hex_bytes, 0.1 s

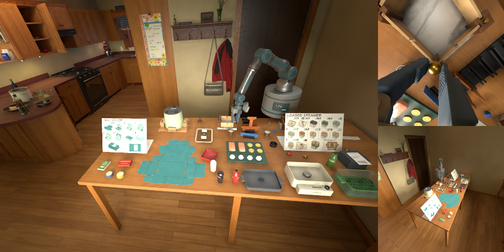R 408 856 1359, -1 100 0, 95 1 32, 27. Base. Camera 1730, -4 55 84, 100 7 0

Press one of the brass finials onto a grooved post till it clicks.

805808821800800800FFF800800800
